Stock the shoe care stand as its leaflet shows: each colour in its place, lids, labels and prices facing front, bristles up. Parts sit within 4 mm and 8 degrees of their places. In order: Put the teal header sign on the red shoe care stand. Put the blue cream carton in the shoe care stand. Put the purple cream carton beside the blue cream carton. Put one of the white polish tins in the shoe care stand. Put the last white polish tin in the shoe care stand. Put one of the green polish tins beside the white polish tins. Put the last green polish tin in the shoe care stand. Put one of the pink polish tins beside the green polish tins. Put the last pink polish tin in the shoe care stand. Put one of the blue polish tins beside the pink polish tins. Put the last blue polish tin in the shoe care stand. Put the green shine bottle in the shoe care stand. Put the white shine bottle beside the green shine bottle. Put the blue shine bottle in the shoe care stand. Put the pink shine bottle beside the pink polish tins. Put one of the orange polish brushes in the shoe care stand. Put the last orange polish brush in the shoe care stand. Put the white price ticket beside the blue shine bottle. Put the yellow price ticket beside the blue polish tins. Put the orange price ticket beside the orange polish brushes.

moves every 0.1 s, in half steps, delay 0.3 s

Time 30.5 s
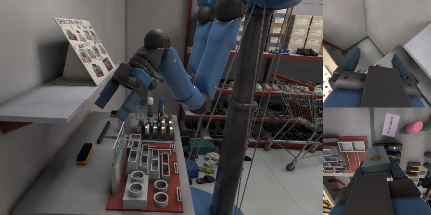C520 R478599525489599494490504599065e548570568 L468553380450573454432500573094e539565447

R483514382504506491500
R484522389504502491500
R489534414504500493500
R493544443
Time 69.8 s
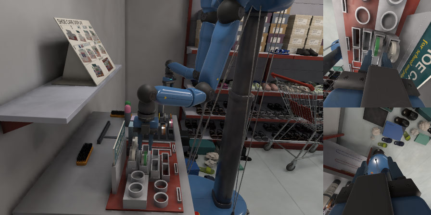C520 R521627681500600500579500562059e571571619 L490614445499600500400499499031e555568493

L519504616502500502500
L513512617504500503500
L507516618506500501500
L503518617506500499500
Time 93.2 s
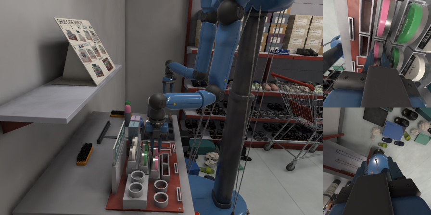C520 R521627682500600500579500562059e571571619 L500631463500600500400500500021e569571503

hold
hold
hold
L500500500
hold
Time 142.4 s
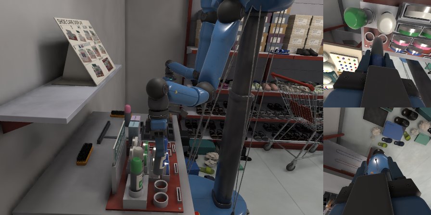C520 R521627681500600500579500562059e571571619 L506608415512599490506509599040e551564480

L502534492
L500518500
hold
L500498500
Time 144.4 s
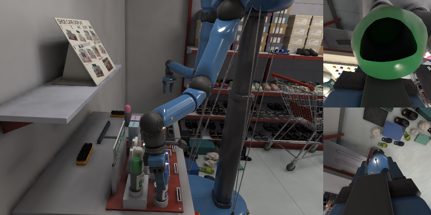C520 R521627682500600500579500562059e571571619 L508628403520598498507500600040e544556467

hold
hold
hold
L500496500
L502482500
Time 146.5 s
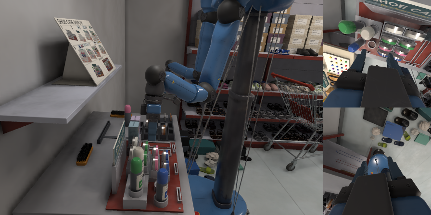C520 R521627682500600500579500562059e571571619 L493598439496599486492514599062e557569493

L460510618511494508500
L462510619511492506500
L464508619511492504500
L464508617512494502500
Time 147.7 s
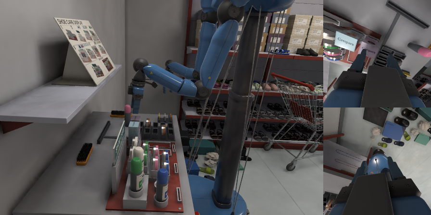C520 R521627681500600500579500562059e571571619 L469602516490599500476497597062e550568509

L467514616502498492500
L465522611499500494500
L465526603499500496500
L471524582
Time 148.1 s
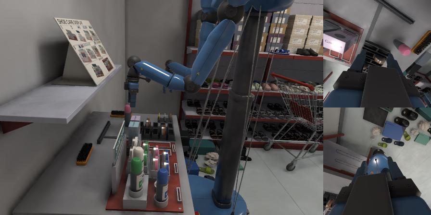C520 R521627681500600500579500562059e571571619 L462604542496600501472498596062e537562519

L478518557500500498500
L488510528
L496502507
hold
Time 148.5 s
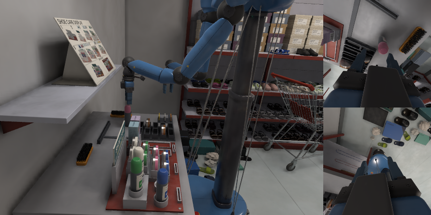C520 R521627682500600500579500562059e571571619 L455609562500600499472501596062e527555529

hold
L500520498
L500542498
L500556498
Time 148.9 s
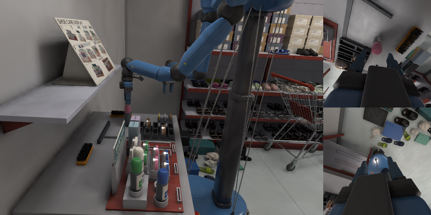C520 R521627681500600500579500562059e571571619 L454610564500600500472500596062e526554530

L498560500
L498560500
L500556500
L502546500
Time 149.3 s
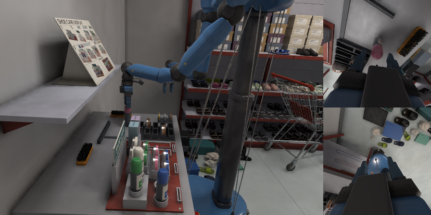C520 R521627682500600500579500562059e571571619 L454618564501600500472501596062e526554529

L502532500502500502471
L500516500
L500504498500500500500
L500498500
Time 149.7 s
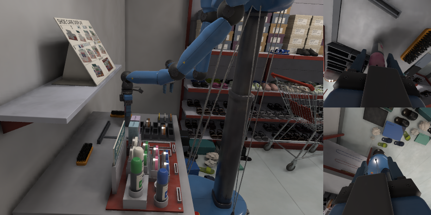C520 R521627682500600500579500562059e571571619 L454631564500600500472500596062e524552530

hold
hold
hold
hold
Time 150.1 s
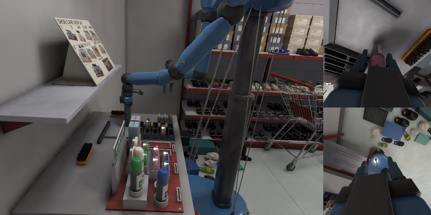C520 R521627682500600500579500562059e571571619 L454633564500600500472500596049e524552531

L500498500500500500494
L500486500
L502468498
L511448494502508502500
L523434488501516504500
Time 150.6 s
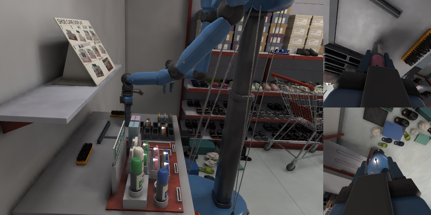C520 R521627682500600500579500562059e571571619 L454632564500600500472500596039e524552530

L542434476503520507500
L556436466502522509500
L566440454502526511500
L575442444502530511500
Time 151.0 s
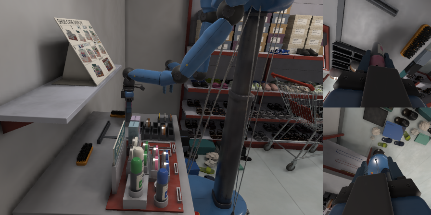C520 R521627682500600500579500562059e571571619 L458620562497600501480498598039e534559526

L575446431502532513500
L573452423499534514500
L568456416495536513500
L559460408493538513500
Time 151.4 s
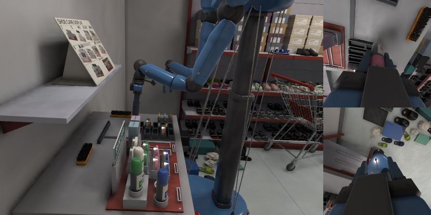C520 R521627682500600500579500562059e571571619 L473607551489599505501495600039e553568515

L549464400489540514500
L540470394485542513500
L531474388481542513500
L519478384478542510500
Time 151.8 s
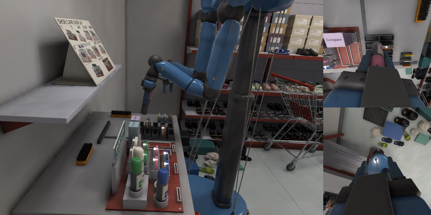C520 R521627681500600500579500562059e571571619 L486598534481598507525498597039e568571508

L510482382476542505500
L502486378473542503500
L496492377474542499500
L492494378475544495500
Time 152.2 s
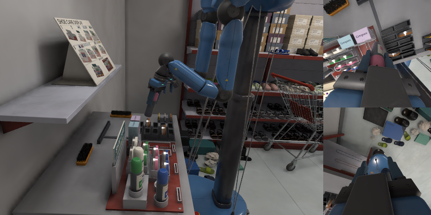C520 R521627681500600500579500562059e571571619 L493592510473596502554514583039e580571506

L492498378475544491500
L492502376478542487500
L496508377483542484500
L500512380487544483500
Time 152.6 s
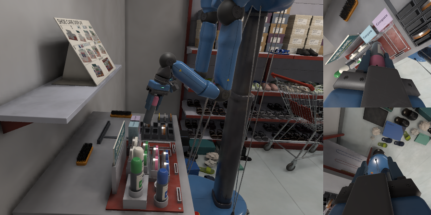C520 R521627682500600500579500562059e571571619 L492590484473596494578526557039e576571507

L506518381489544482500
L515526383494544480500
L528534389498542481500
L537544397502540482500
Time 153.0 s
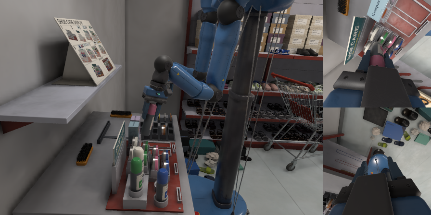C520 R521627682500600500579500562059e571571619 L492592457480597490594522525039e564571500

L545558409506538483500
L552572425507536485500
L545580448506526489500
L529580469504512493500
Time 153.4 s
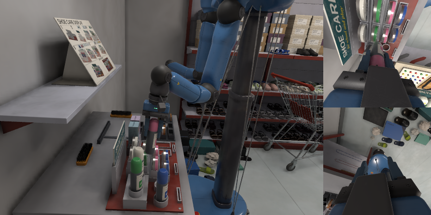C520 R521627681500600500579500562059e571571619 L498601431493600494599506490039e556567487

L515568485503504496500
L507548495
L502526500
L500510500
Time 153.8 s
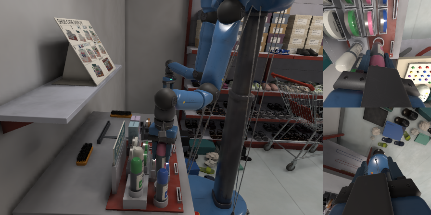C520 R521627681500600500579500562059e571571619 L507619421500600500597500475039e556566483

hold
hold
hold
L502500502
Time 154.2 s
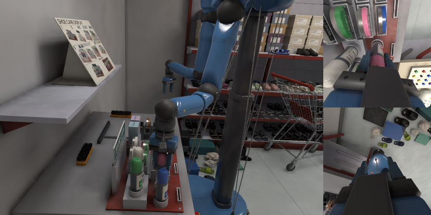C520 R521627682500600500579500562059e571571619 L507624420500600500597500474039e556566483

L502504502
L502510502
L502514500
L500518500
L500520500
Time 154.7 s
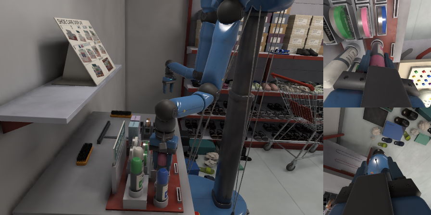C520 R521627681500600500579500562059e571571619 L507624420500600500597500474039e557567483

L500520500
L500516500
L500508500
hold
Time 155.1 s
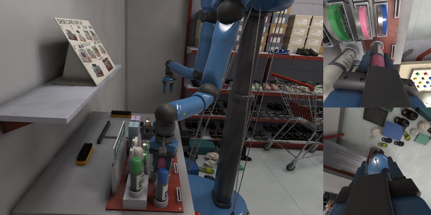C520 R521627681500600500579500562059e571571619 L507628420500600500597500474039e557567483

hold
L500500500500500500514
hold
hold
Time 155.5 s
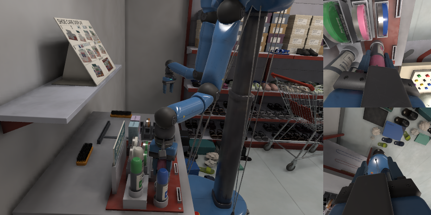C520 R521627682500600500579500562059e571571619 L507631421500600500597500474039e557567483

hold
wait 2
L502488500
L502470500
L500454500
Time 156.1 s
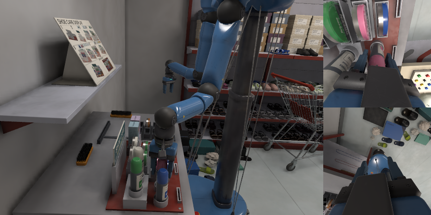C520 R521627681500600500579500562059e571571619 L507631420500600500597500474053e557567483

L500446500
L500440500
L500440500
L496440507496498501500
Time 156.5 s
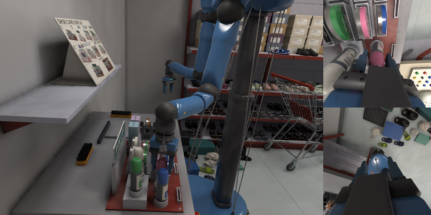C520 R521627681500600500579500562059e571571619 L507623420500600500597500474053e557567484

L489438522486496507500
L481440543477494512518
L470440567475490513500
L465444585474490515500
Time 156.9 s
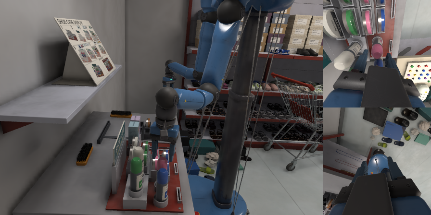C520 R521627681500600500579500562059e571571619 L507611421499600498597500475053e557567484

L461450590476490518500
L459456592480490518500
L459460592482492517500
L459462594486492518500
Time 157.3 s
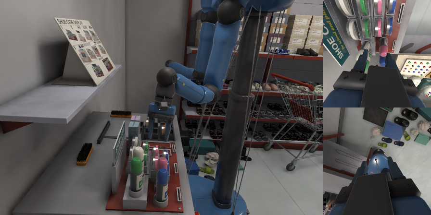C520 R521627682500600500579500562059e571571619 L500597437488597477598507481059e565571499

L458464596488490518500
L456466597490490518500
L456468599493492517500
L454470599495492515500
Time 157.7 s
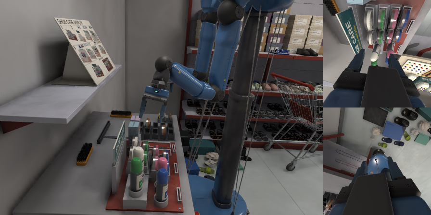C520 R521627681500600500579500562059e571571619 L491588458478590463597519487071e571571505

L454472599497490516500
L452474598499490516500
L452476598501492515500
L449476600502492513500
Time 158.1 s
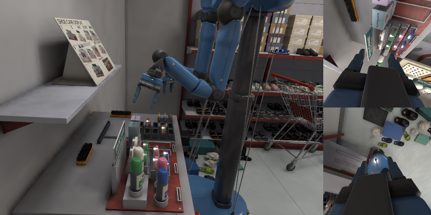C520 R521627682500600500579500562059e571571619 L482581477470585457595529492071e569571506

L447478600502492511500
L446482597504492511500
L445484593504492509500
L452486578505494507500
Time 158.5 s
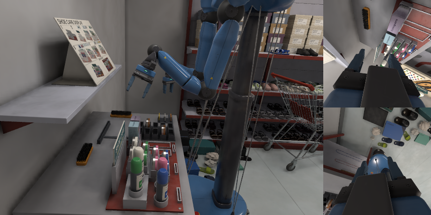C520 R521627681500600500579500562059e571571619 L470575502464581453591540499071e555569512

L462492558503496505500
L475496534
L489498512502500502500
hold
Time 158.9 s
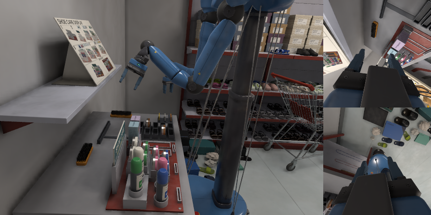C520 R521627682500600500579500562059e571571619 L459571521462579453589546506071e543565521

hold
hold
hold
hold
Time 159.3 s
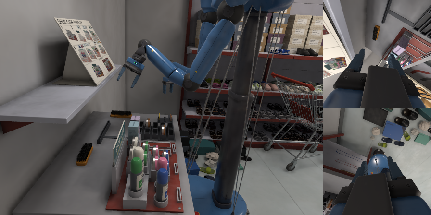C520 R521627682500600500579500562059e571571619 L456571524461579453588547506071e542564522

R500504500 L500504500
R500514500e500514500 L500514500e500514500
R500524500e500528500 L500524500e498526500
R500530500e500536500 L500530500e498534502
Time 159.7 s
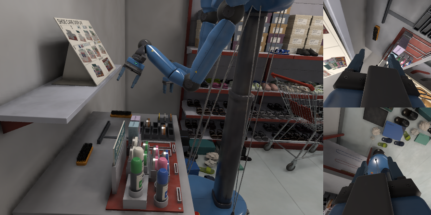C520 R521627682500600500579500562059e571571619 L456572524461579453588547506071e543564522

R500538500e500538500 L500538500e500538500
R500548500e500540500 L500546500e502542498
R500548500e500540500 L500548500e502542498
R500544500e500540500 L502546500e502540498
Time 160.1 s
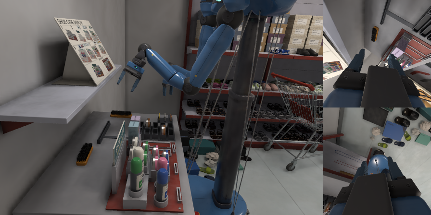C520 R521634682500600500579500562059e571578619 L456579524461579453588547506071e543571522

R502542498e500540500 L502542500e502540498
R502536498e500540500 L500536498e498538500
R500536500e500540500 L500536498e498540500
R500540500e500540500 L500540500e500540500
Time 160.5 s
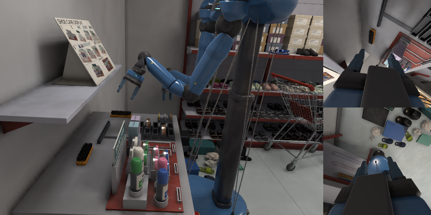C520 R521644682500600500579500562059e571585619 L456588524461579453588547506071e543578521

R500538500e500540500 L500538500e500540500
R500540500e500540500 L500540500e500540500
R500538500e500540500 L500538500e500540500
R500540500e500540500 L502540500e500540500
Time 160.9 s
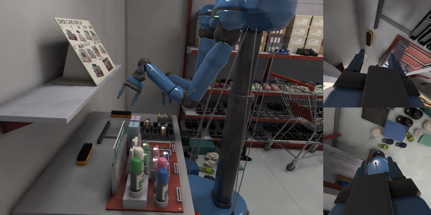C520 R521652681500600500579500562059e571594619 L456597524461579453588547506071e543587521

R500538500e500540500 L502538500e500540500
R500538500e500540500 L500538500e500540500
R500540500e500540500 L500538500e498540500
R500540500e500540500 L500540500e500540500
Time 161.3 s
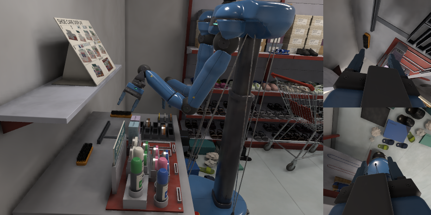C520 R521662681500600500579500562059e571603619 L457606524461579453588547506071e543596521

R500538500e500540500 L500540500e500540500
R500538500e500540500 L500540500e500540500
R500540500e500540500 L500540500e500540500
R500538500e500540500 L500538500e498540500
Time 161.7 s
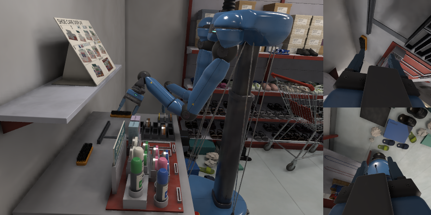C520 R521672681500600500579500562059e571614619 L456616524461579453588547506071e543608521

R500538500e500540500 L500538500e498540500
R500538500e500540500 L500538498e498540500
R502534500e500540500 L500532498e498540502
R502524500e500538500 L502524500e495534503
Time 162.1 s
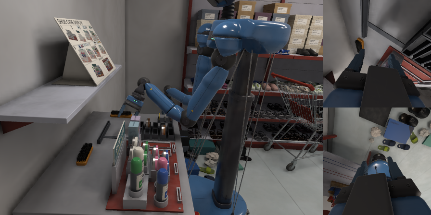C520 R521679682500600500579500562059e571621619 L456624524461579453588547506071e543614521

R500516500e500524500 L500514500e496522501
L500506500
hold
hold
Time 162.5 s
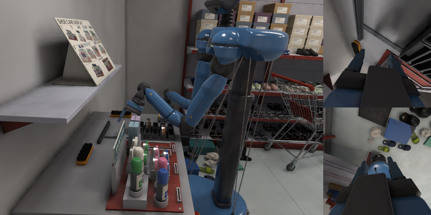C520 R521686682500600500579500562059e571630619 L457631524461579453588547506071e543623522

hold
L478502487502500502500
L452502474
L431504460498500498500
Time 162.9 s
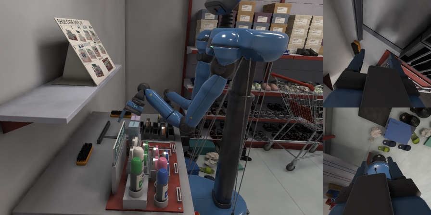C520 R521686682500600500579500562059e571631619 L457631524461579453588547506071e542624522

L417508449495500493500
L414510442492498480500
L418510439488498467500
L429506439489498461500
